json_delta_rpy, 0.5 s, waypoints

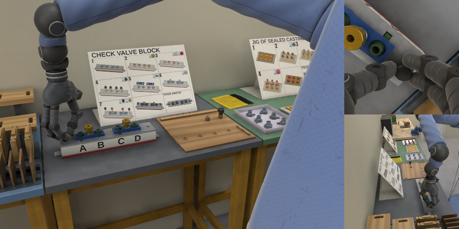R 814 186 75, 0 -1 -100, -24 97 -1, 11, tips 0 -18 175, 15 10 175, -15 21 178. Camera -52 579 520, 65 -65 -39, -71 -70 0

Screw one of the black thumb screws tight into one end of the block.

{"arm": {"position": {"x": 1.8, "y": 2.4, "z": 0.9}, "rotation": {"roll": -0.1, "pitch": -0.3, "yaw": -2.7}, "grip": 0.01, "thumb": {"thumb_x": 0.0, "thumb_y": 19.7, "thumb_z": -9.1}, "index": {"index_x": 0.0, "index_y": 0.1, "index_z": -0.3}, "middle": {"middle_x": 0.0, "middle_y": -21.2, "middle_z": -8.5}}}
